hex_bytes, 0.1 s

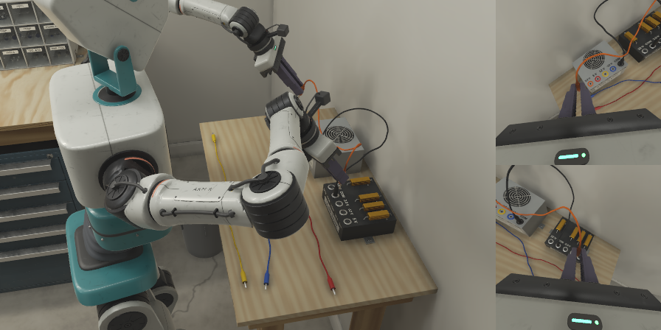R 206 770 862, 54 83 16, 49 -15 -86, 10. L 138 756 1228, 59 80 4, -22 21 -95, 10. Base. Camera 954, -1 65 76, 100 1 0

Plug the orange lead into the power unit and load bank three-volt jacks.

7D77A48647F288F889FFF7ED84A84382987D74AFFF800800800
